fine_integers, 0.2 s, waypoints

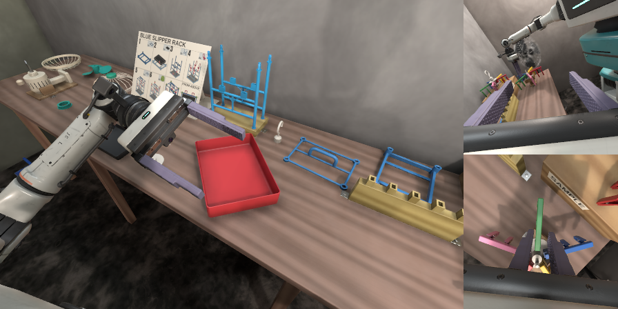R 440 -546 145, 14 2 -99, 31 -95 3, 28. L 374 123 295, -26 -96 -10, -90 28 -33, 111. Base. Head 18 44. Camera 148 26 545, 68 22 -69, 31 -95 0
44026,-54574,14524,30860,4972,2270,2770,37436,12307,29538,8556,-16145,12122,11125,0,0,0,3158,7669

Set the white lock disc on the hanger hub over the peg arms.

44235,-54850,16223,30798,3819,4310,2770,39544,16003,26925,10522,-15731,12322,8205,-3,-2,-1,3133,7674
